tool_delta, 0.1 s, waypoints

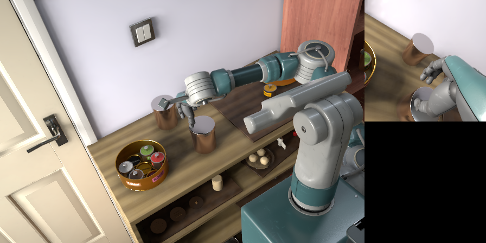R -87 761 800, -2 100 0, -37 -1 93, 38, tips 15 20 124, 24 73 126, 6 73 125, -10 40 66, -21 40 59. Base. Camera 900, -10 69 72, 99 14 0

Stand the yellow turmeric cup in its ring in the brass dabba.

R394522499500499522501t500500500i500499500m500500500r500500500l500500499 B500500500
